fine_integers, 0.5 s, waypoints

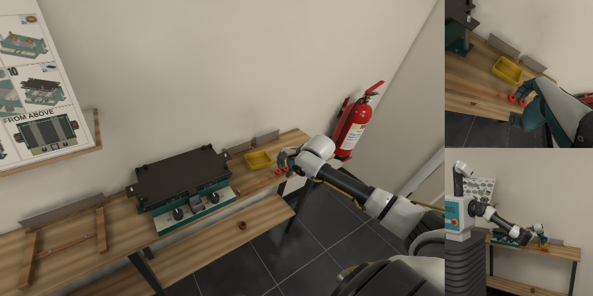R 435 -527 77, -1 0 -100, 97 -26 -1, 41, tips 15 19 124, 24 75 126, 6 75 126, -10 40 66, -22 39 60. Base. Head -28 40. Camera 73 -51 662, 67 -35 -65, -47 -88 0
43498,-52682,7656,-24913,-19078,57,4085,1513,1895,12440,2400,7484,12558,607,7477,12557,-1006,4000,6596,-2152,3912,5969,0,0,0,-4874,6968

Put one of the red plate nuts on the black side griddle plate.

43466,-52476,7784,-24921,-19080,61,4086,1549,1898,12457,2366,7503,12573,679,7495,12523,-1010,4004,6626,-2102,3909,5909,314,-1330,0,-4867,6968
